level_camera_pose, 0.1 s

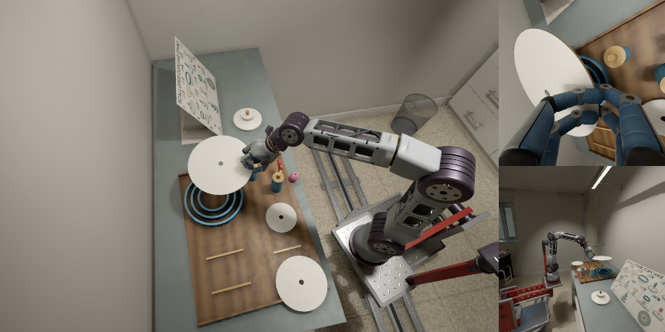R -16 792 468, -56 83 5, 82 56 -10, 0, tips 18 19 119, 18 13 142, -18 18 144, -18 14 123. Base. Camera 1001, 0 87 50, 100 1 0
R496698367444583505582556490000t500500500i500500500m500500500r500500500 B500500500

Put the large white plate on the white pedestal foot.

R499698380445583510580556479000t500498504i500492496m500489496r500501502
